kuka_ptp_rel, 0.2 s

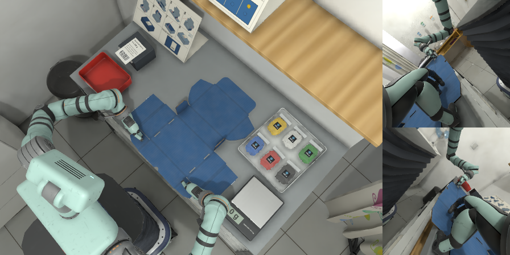R joints 19 32 -5 115 116 -111 -18, 382 -160 4, 0 21 -98, -2 98 21, 29, tips 13 11 91, 13 67 91, 5 37 63. L joints 21 49 -18 117 114 -86 -27, 377 162 4, 0 -21 -98, -1 98 -21, 28, tips 13 -11 91, 13 -67 91, 5 -37 62. Torso joints 208. Base. Camera 257 -369 1511, 20 25 -95, 73 -68 -3

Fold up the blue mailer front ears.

R: PTP_REL {A1 0.38, A2 -0.47, A3 -0.69, A4 0.17, A5 -0.79, A6 0.33, A7 0.49}
R: GRIP(29.0)
L: PTP_REL {A1 0.67, A2 -0.48, A3 -0.71, A4 0.10, A5 -0.75, A6 0.22, A7 0.76}
L: GRIP(29.0)
